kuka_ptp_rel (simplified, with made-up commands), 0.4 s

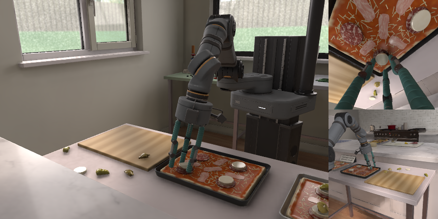R joints 12 -44 46 79 -29 56 13, 653 182 43, 22 -7 -97, -22 97 -12, 47. Torso joints 758. Base. Camera 1102 749 421, -55 -79 -28, -82 57 -2

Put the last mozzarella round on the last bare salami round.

PTP_REL {A1 0.04, A2 -0.15, A3 -0.02, A4 0.17, A5 -0.02, A6 -0.14, A7 0.21}
GRIP(63.7)
